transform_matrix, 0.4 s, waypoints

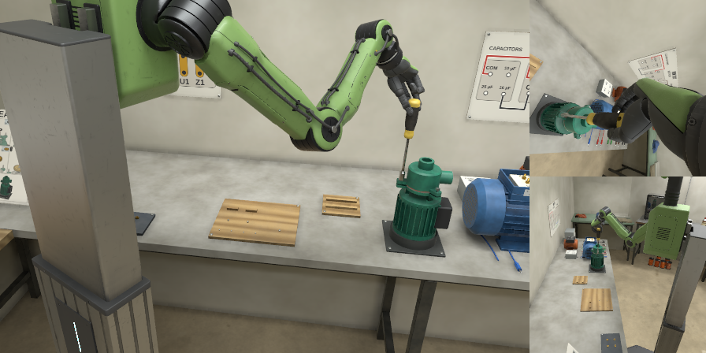R 609 -391 385, -4 -55 -84, 99 8 -10, 29, tips 15 23 125, 24 68 126, 6 67 126, -10 40 66. Base. Camera -530 -760 767, 72 52 -46, 60 -80 2
matrix: -0.127 0.991 -0.040 0.609 0.832 0.085 -0.548 -0.391 -0.540 -0.103 -0.835 0.385; gripper: 0.029; thumb: 0.015 0.023 0.125; index: 0.024 0.068 0.126; middle: 0.006 0.067 0.126; ring: -0.010 0.040 0.066
base: 0.000 0.000 0.000

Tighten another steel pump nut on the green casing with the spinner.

matrix: 0.413 0.890 -0.193 0.610 0.885 -0.442 -0.145 -0.394 -0.215 -0.110 -0.970 0.384; gripper: 0.012; thumb: 0.016 0.041 0.120; index: 0.023 0.059 0.124; middle: 0.006 0.063 0.124; ring: -0.010 0.040 0.061
